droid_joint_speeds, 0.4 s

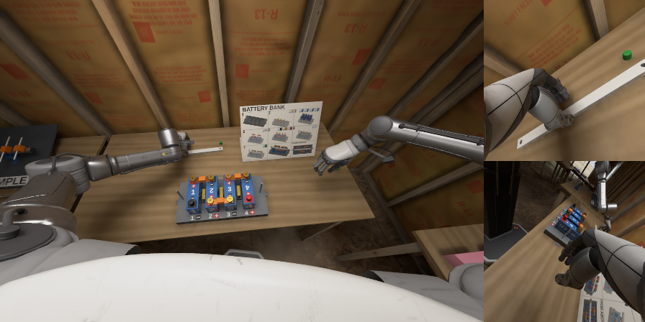R joints 51 76 -67 112 115 -55 -70, 502 -303 193, 0 0 -100, -20 98 0, 28, tips 15 28 134, 26 72 136, 7 73 135, -11 44 71. L joints 37 54 -69 86 20 -47 81, 677 369 47, 0 0 -100, -97 -23 0, 36, tips 14 -25 134, 26 -76 135, 7 -77 135, -11 -44 71. Torso joints 924. Base. Head 5 55. Camera 128 7 761, 57 5 -82, 9 -100 0

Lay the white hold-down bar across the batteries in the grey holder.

[0.00, 0.00, 0.00, 0.00, 0.00, 0.00, 0.01, 0.73, 0.000, 0.000, 0.000, 0.000, 0.000, 0.000, 0.000, 0.000, 0.000, 0.000, 0.000, 0.000, -0.01, -0.02, 0.00, -0.02, -0.01, 0.01, 0.01, 0.66, 0.000, 0.000, 0.000, 0.000, 0.000, 0.000, 0.000, 0.000, 0.000, 0.000, 0.000, 0.000, 0.000, 0.000, 0.000, 0.000, 0.00, 0.00]
